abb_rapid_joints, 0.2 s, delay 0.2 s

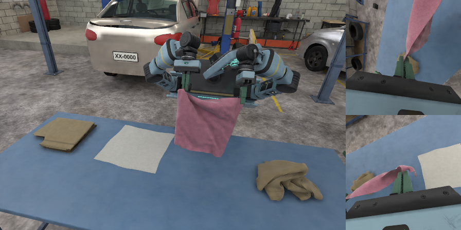R joints 156 18 -67 72 -97 112 61, 574 -117 1218, 51 2 -86, -11 -99 -9, 3. L joints 160 25 -80 82 92 -104 -25, 566 134 1182, 50 3 -86, -86 -13 -50, 2. Torso joints 286. Base. Camera 1420 1 1588, -84 -17 -51, -21 98 2
T_ROB_R: MoveAbsJ [155.7,17.9,-66.5,71.8,-96.7,111.8,60.7], vmax, fine, tool0;
T_ROB_R: g_MoveTo 2.6;
T_ROB_L: MoveAbsJ [160.3,24.8,-80.0,81.6,92.4,-104.2,-25.1], vmax, fine, tool0;
T_ROB_L: g_MoveTo 2.1;
Set_torso [285.6];
Set_base [0.0,0.0,0.0];

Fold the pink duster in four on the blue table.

T_ROB_R: MoveAbsJ [155.5,19.6,-69.3,74.3,-92.8,111.4,55.1], vmax, fine, tool0;
T_ROB_R: g_MoveTo 0.0;
T_ROB_L: MoveAbsJ [162.8,21.9,-82.1,76.1,94.1,-107.8,-34.8], vmax, fine, tool0;
T_ROB_L: g_MoveTo 5.3;
Set_base [0.0,-0.1,0.0];
